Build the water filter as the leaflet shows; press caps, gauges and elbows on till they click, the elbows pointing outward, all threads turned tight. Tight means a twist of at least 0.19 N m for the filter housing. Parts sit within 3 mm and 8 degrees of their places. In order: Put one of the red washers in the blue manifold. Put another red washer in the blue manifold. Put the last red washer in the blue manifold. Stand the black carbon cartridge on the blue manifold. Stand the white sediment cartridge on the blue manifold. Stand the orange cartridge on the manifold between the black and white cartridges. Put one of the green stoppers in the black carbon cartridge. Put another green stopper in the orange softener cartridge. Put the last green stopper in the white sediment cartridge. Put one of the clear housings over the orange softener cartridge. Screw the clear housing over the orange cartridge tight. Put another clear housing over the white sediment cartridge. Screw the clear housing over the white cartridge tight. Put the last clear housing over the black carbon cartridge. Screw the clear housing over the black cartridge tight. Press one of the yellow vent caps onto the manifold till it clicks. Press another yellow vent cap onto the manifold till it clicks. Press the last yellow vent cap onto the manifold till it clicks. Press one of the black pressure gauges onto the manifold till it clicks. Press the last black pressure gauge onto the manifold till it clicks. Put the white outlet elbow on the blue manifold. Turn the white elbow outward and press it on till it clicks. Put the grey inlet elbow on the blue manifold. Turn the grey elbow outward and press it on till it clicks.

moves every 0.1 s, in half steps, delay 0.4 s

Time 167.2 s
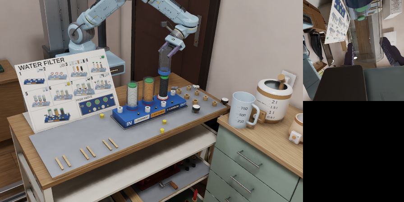C530 R513623577433557452558500419057e475556609

R502586499
R501566497
R501544502
R498522501
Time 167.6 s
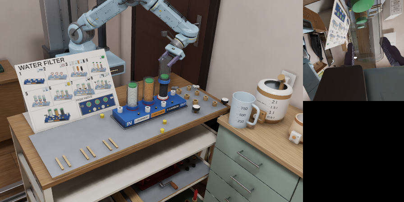C530 R513638575432556452558501419057e480566604

hold
R500500500
hold
hold
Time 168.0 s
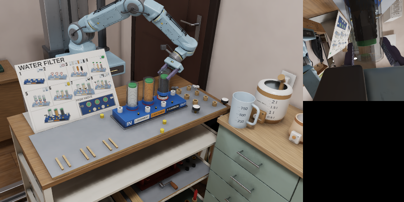C530 R513651575433556452558501419057e483572601

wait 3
R500502500
R502504499502500499500
R502508499
R499508498
R500508500
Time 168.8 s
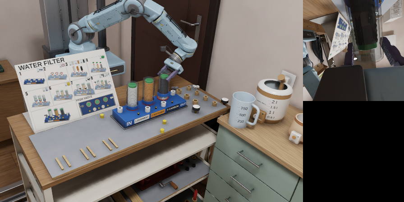C530 R513652575433556452558501419057e483572601

R502498499
R501500497
hold
hold
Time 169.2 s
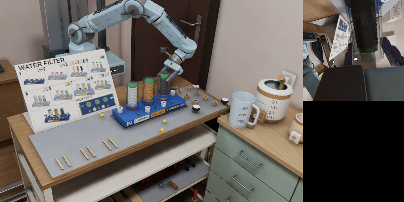C530 R513653575433557453558501419057e484573600

hold
hold
R500500500500500500500
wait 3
R500500500500500500515
hold
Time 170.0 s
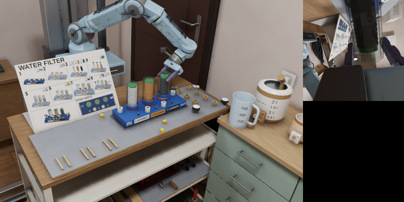C530 R513653575433557453558501419057e484573600

hold
hold
hold
R498502501507500493500
R496502505515500483500
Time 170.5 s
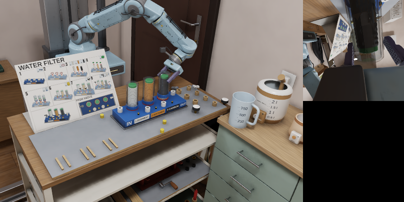C530 R513653575433557453558501419072e484573600

R496502505523500470500
R501506504530500458500
R504506502534502453500e416474426
R504504502535502452500
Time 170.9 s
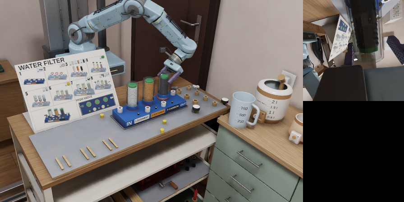C530 R513654575435561455558502419072e480571597

R505502504536502449500
R505502504536502449500
R505502504534502453500
R504500502528500462500e423514443
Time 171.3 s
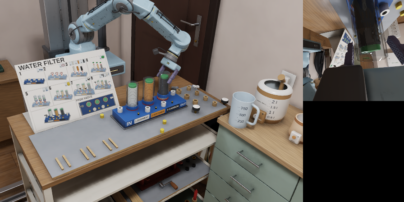C530 R513655576458586471559502419072e464565583

R499500498519484475500
R492502491511460488500
R487502487503440498500
R487500485500428500500
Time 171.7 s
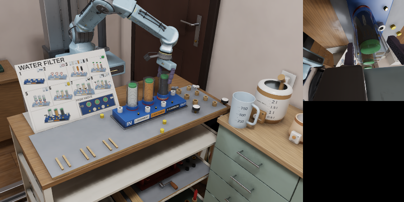C530 R514655577491599495558501419072e446565570

R489500481500424500500e483512482
R492500477502424499500e482516481
R499500477503428501500e491516487
R507500481500434500482e502514492
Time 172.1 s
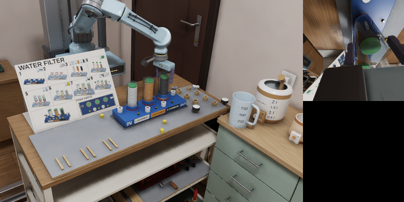C530 R512655575499600501582502443072e440567566

R511500488500456500500
R506500494500480500500
hold
R500502500500500500493
